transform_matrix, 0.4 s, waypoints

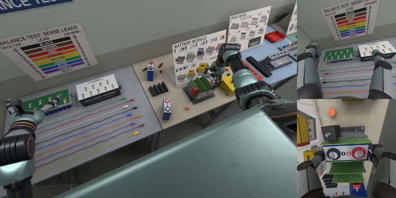R 469 -616 119, 0 0 -100, -100 0 0, 94, tips 0 -57 145, 12 54 146, -12 54 147. L 531 280 349, 93 4 -37, -5 -97 -25, 126, tips 0 75 145, 12 -74 147, -12 -74 147. Base. Camera 117 -29 801, 47 -20 -86, -39 -92 0
right matrix: -0.004 -1.000 0.000 0.469 -1.000 0.004 0.002 -0.616 -0.002 0.000 -1.000 0.119; gripper: 0.094; thumb: 0.000 -0.057 0.145; index: 0.012 0.054 0.146; middle: -0.012 0.054 0.147
left matrix: 0.367 -0.055 0.928 0.531 -0.256 -0.966 0.045 0.280 0.894 -0.254 -0.369 0.349; gripper: 0.126; thumb: 0.000 0.075 0.145; index: 0.012 -0.074 0.147; middle: -0.012 -0.074 0.147
base: 0.000 0.000 0.000

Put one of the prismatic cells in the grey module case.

right matrix: -0.004 -1.000 -0.001 0.469 -1.000 0.004 0.002 -0.615 -0.002 0.001 -1.000 0.120; gripper: 0.102; thumb: 0.000 -0.062 0.145; index: 0.012 0.059 0.147; middle: -0.012 0.059 0.147
left matrix: 0.367 -0.054 0.929 0.530 -0.255 -0.966 0.044 0.281 0.895 -0.253 -0.368 0.349
